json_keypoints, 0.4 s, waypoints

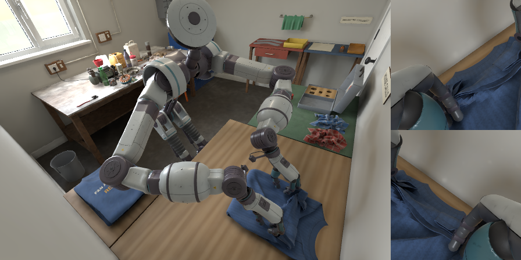R 762 -408 50, 10 1 -99, 99 8 10, 16, tips 21 40 153, 30 76 154, 6 77 154. L 763 -211 44, 9 -2 -100, -99 7 -9, 17, tips 21 -40 153, 30 -76 154, 6 -77 155. Base. Camera 779 -790 797, -50 59 -63, 80 60 -8
{"right": {"points": [750.4, -408.6, 169.3, 744.5, -409.0, 48.1, 780.2, -406.1, 51.7], "thumb": [21.3, 39.9, 153.5], "index": [29.9, 76.0, 154.4], "middle": [5.9, 76.5, 154.2]}, "left": {"points": [752.1, -209.2, 163.7, 744.5, -209.9, 42.6, 780.8, -212.3, 45.8], "thumb": [21.2, -39.5, 152.7], "index": [29.9, -76.2, 154.4], "middle": [5.7, -76.7, 154.5]}, "base": [0.0, 0.0, 0.000]}

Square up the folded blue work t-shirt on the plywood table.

{"right": {"points": [750.6, -407.7, 154.0, 745.2, -408.2, 32.8, 780.8, -405.2, 36.5], "thumb": [21.2, 39.7, 153.1], "index": [29.9, 76.1, 154.5], "middle": [5.9, 76.6, 154.0]}, "left": {"points": [752.1, -209.2, 148.8, 749.9, -210.2, 28.2, 775.8, -211.9, 30.5], "thumb": [22.3, -47.2, 151.1], "index": [29.9, -71.5, 153.2], "middle": [5.7, -74.2, 153.5]}, "base": [0.3, 0.0, 0.001]}
